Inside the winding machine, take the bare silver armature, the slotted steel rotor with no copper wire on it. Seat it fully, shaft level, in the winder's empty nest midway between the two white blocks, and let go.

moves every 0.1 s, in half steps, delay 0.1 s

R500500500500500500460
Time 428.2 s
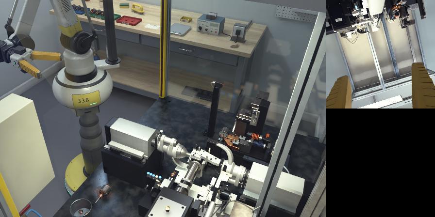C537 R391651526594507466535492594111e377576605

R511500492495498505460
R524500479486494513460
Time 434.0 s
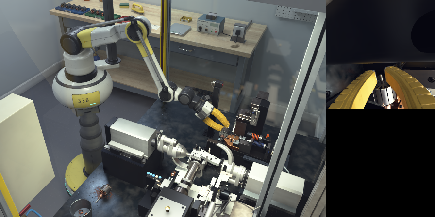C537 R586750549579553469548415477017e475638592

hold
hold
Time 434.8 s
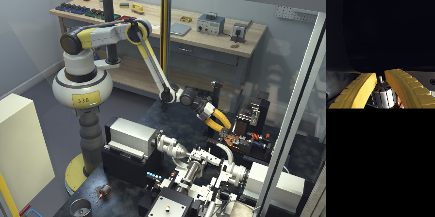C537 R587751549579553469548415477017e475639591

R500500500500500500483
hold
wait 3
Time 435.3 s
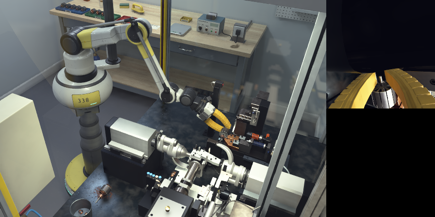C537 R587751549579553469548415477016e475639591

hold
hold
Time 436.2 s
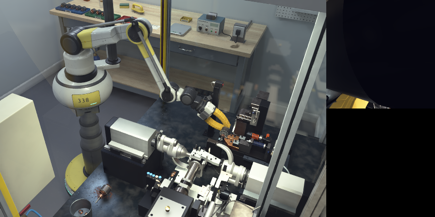C537 R588751551579553469548415477003e476639592

hold
hold
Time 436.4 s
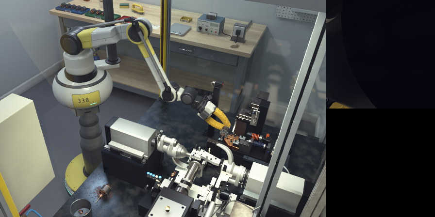C537 R588751551579553469548415477003e476640593

R500500502500498500540
R500500502500498500540
R500500500500500500540
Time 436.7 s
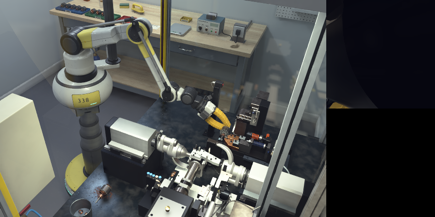C537 R588751552579553469548415477003e476640593

R502500500500500500540
R502500500500500500540
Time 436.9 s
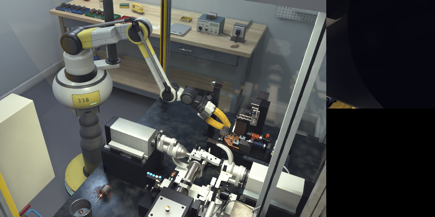C537 R588751552579553469548415477003e476639593

R500502500500500500529
hold
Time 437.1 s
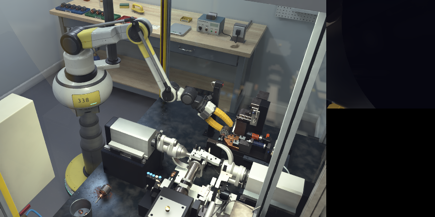C537 R589751552579553469548415477046e476640593

hold
R499500496500504500500
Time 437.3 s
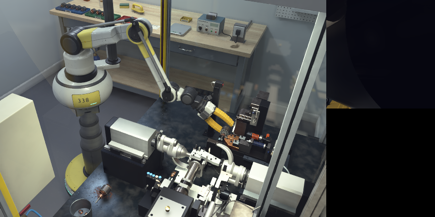C537 R588751552579553469548415477053e476640593

R496500489496508501500
R493500483495510503500
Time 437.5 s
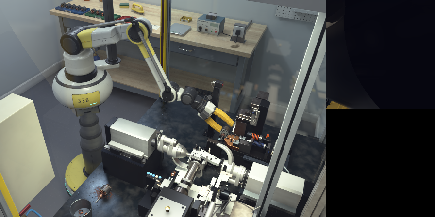C537 R588751551579553468548415477054e476640593

R491500484493512504500
R493498487495510503500
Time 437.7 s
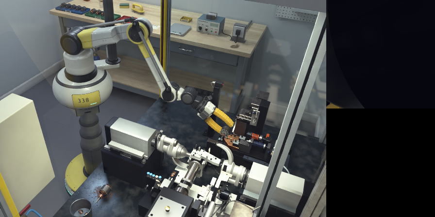C537 R588751550577553465548415477054e476640593

R497498495496506501500
R499500496
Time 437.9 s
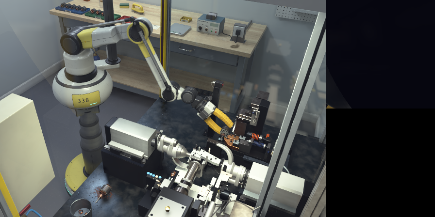C537 R587751548575553461548415477054e476640594

hold
hold
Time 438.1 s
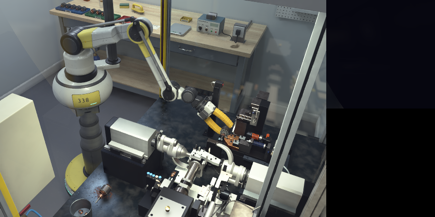C537 R587751548575553460548415477054e476640594

hold
R500500502
R501500504
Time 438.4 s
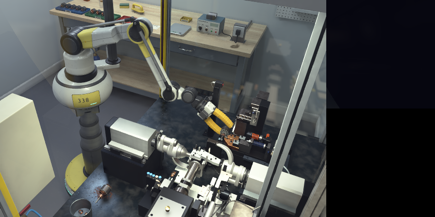C537 R587751548575553459548415477054e476640594

hold
hold
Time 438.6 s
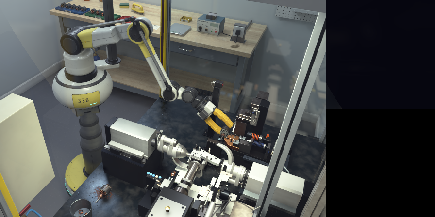C537 R587751548575553459548415477054e476640594

hold
R500500500500500500460
R500500500500500500460
R500500500500500500460
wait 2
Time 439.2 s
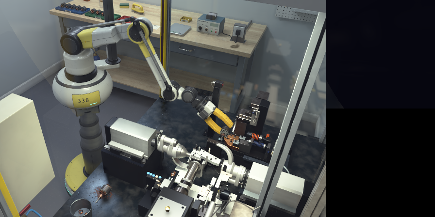C537 R587751548575553459548415477053e476640595

R500500500500500500460
R500500500500500500490
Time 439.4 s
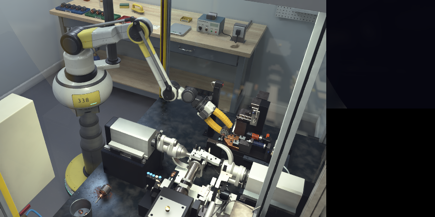C537 R587751549575553459548415477042e476640595

R502502500500500500490
R502502498500500500490
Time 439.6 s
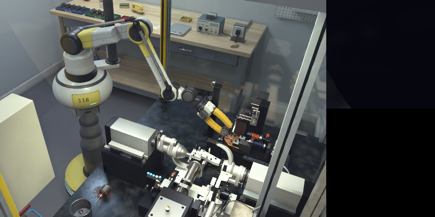C537 R587751549575553459548415477042e476640595

R502500500500500500490
hold
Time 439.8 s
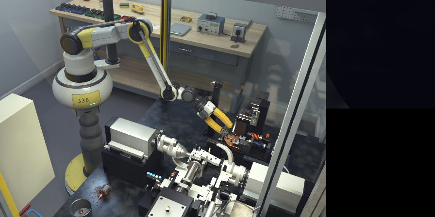C537 R587751549575553459548415477042e476640595

hold
hold
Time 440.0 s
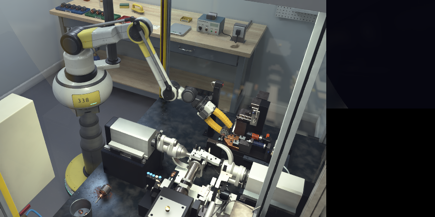C537 R587751549574553459548415477042e476640595

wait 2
R498482500
R494462501
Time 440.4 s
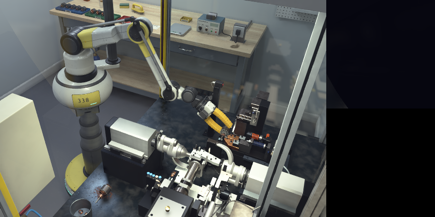C537 R587751549574553459548415477042e476640595

R491442504
R488430502
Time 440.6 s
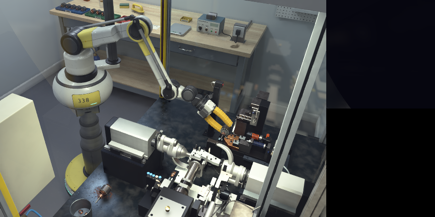C537 R586747549574553460548415477042e475636595

R482430493500500502500
R475438477
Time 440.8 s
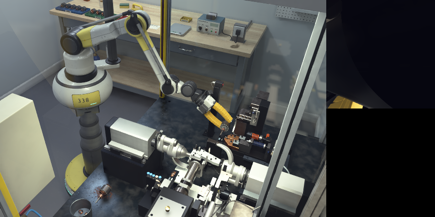C537 R585740549574553460548415477042e473630596

R465456446503500505500
R455476421504500507500
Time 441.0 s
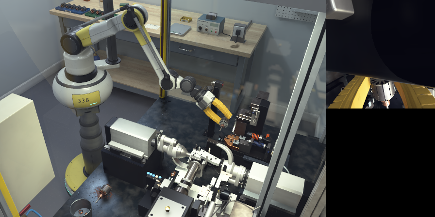C537 R583734547574554460549416476042e470624595

R449488408504500509500
R446488407504500511500
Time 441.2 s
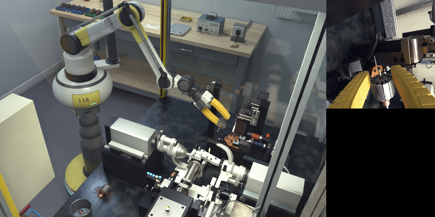C537 R578731539572557461551418475042e466620591

R446486407504500511500
R448486406504500511500
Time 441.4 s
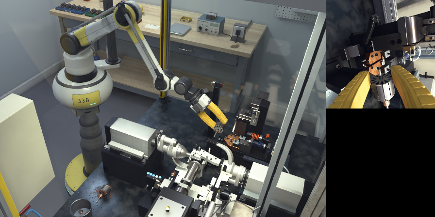C537 R573730530570560462554420474042e463618586

R451490408504500509500
R451492408504500507500
